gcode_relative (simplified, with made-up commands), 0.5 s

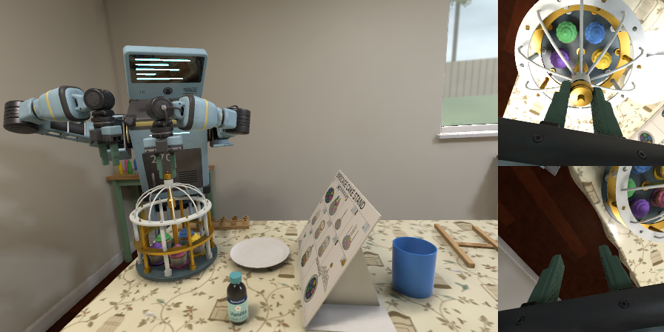R 396 -202 342, -1 0 -100, 69 72 0, 46. L 514 -15 299, 0 0 -100, 15 99 0, 27. Base. Camera 1389 21 470, -95 26 -19, 27 96 -6

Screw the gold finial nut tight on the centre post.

T2 G91 G1 X0.0 Y0.1 Z-0.2 A0.3 B-0.2 C-55.9 S22.3
